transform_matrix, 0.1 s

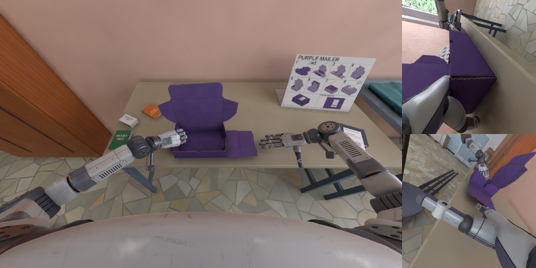R 461 -407 774, 2 18 -98, 12 98 18, 96, tips 123 19 41, 27 145 96, 5 153 102, -18 144 98, -40 124 84. L 517 127 804, 67 -6 -74, -7 99 -14, 54, tips 14 -13 124, 21 -84 126, 4 -80 126, -13 -80 122, -29 -85 110. Base. Head 0 54. Camera 122 -1 1402, 58 0 -81, 0 -100 0
right matrix: -0.993 0.120 0.017 0.461 0.121 0.976 0.181 -0.407 0.005 0.182 -0.983 0.774; gripper: 0.096; thumb: 0.123 0.019 0.041; index: 0.027 0.145 0.096; middle: 0.005 0.153 0.102; ring: -0.018 0.144 0.098; little: -0.040 0.124 0.084
left matrix: -0.735 -0.071 0.674 0.517 -0.146 0.988 -0.056 0.127 -0.662 -0.140 -0.736 0.804; gripper: 0.054; thumb: 0.014 -0.013 0.124; index: 0.021 -0.084 0.126; middle: 0.004 -0.080 0.126; ring: -0.013 -0.080 0.122; little: -0.029 -0.085 0.110
base: 0.000 0.000 0.000
head: 0.000 0.948

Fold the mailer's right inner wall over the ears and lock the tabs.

right matrix: -0.992 0.128 0.019 0.462 0.129 0.975 0.181 -0.391 0.005 0.182 -0.983 0.753; thumb: 0.124 0.019 0.041; index: 0.027 0.146 0.094; ring: -0.018 0.145 0.097
left matrix: -0.731 -0.061 0.680 0.518 -0.175 0.980 -0.100 0.130 -0.660 -0.192 -0.726 0.800; gripper: 0.090; thumb: 0.015 0.006 0.124; index: 0.021 -0.100 0.125; middle: 0.004 -0.100 0.125; ring: -0.013 -0.101 0.121; little: -0.027 -0.098 0.106
head: -0.003 0.947
